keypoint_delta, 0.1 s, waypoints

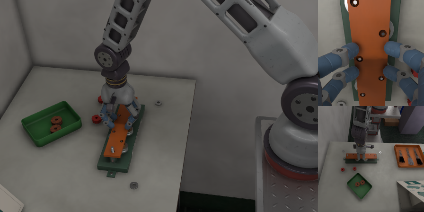R -128 900 936, 1 100 0, -99 1 15, 31, tips 18 -22 145, 18 25 146, -18 25 146, -18 -25 146. Base. Camera 972, -1 67 74, 100 2 0

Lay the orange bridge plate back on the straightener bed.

R501500501527499494469499502t500485502i500514501m500514501r500486501 B500500500
